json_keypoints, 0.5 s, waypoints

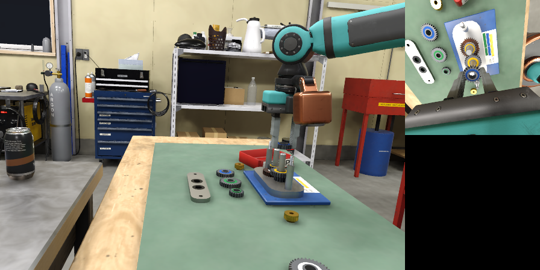R 451 -505 937, 0 0 -100, -94 33 0, 34. Camera 951 54 1098, -44 -87 -21, -90 44 5
{"arm": {"points": [450.6, -504.7, 1056.6, 476.1, -513.5, 936.5, 424.9, -495.5, 936.6]}}

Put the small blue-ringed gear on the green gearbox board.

{"arm": {"points": [553.3, -475.9, 1067.5, 574.5, -483.2, 947.5, 532.5, -468.5, 947.5]}}
